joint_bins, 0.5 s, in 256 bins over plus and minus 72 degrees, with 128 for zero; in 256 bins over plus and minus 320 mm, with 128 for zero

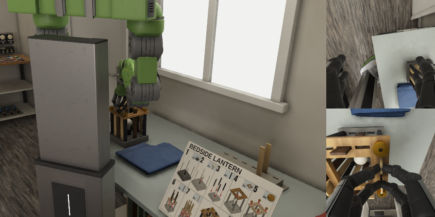R joints -32 -5 55 58 148 118 25, 487 90 218, 12 22 -97, -85 53 2, 0, tips 18 -6 146, 18 9 146, -18 6 146, -18 -4 146. L joints 30 -3 83 39 105 165 -146, 469 422 341, 0 -1 -100, 75 -66 0, 126, tips 18 74 147, 18 -74 147, -18 -74 147, -18 74 147. Torso joints 839. Base. Camera -1037 -604 826, 90 26 -34, 29 -95 4

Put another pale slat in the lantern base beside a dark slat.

128 128 128 128 128 128 128 21 128 117 133 128 142 135 128 141 135 128 113 135 128 128 128 128 128 128 128 255 128 128 128 128 128 128 128 128 128 128 128 128 128 128 128 128
